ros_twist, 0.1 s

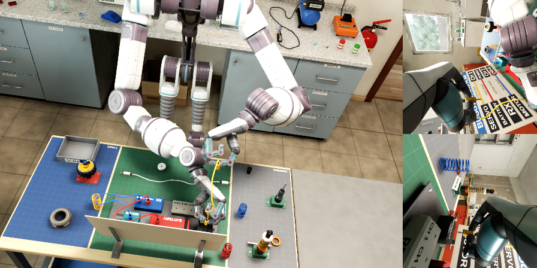R 836 186 98, 87 -15 -47, 25 96 15, 0, tips 24 43 133, 27 70 135, 9 55 79. L 767 186 355, 80 -1 -59, 1 100 0, 0, tips 24 -42 133, 28 -69 136, 9 -56 79. Base. Camera 1475 116 1293, -67 0 -74, -10 99 10

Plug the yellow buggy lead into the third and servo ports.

right_twist: {linear: {x: 0.000, y: 0.000, z: 0.000}, angular: {x: 0.00, y: 0.00, z: 0.00}}
right_gripper: {position: 0.000}
right_thumb: {thumb_x: 0.000, thumb_y: 0.000, thumb_z: 0.000}
right_index: {index_x: 0.000, index_y: 0.000, index_z: 0.000}
right_middle: {middle_x: 0.000, middle_y: 0.000, middle_z: 0.000}
left_twist: {linear: {x: 0.000, y: 0.000, z: 0.000}, angular: {x: 0.00, y: 0.00, z: 0.00}}
left_gripper: {position: 0.000}
left_thumb: {thumb_x: 0.000, thumb_y: 0.000, thumb_z: 0.000}
left_index: {index_x: 0.000, index_y: 0.000, index_z: 0.000}
left_middle: {middle_x: 0.000, middle_y: 0.000, middle_z: 0.000}
cmd_vel: {linear: {x: 0.000, y: 0.000}, angular: {z: 0.00}}
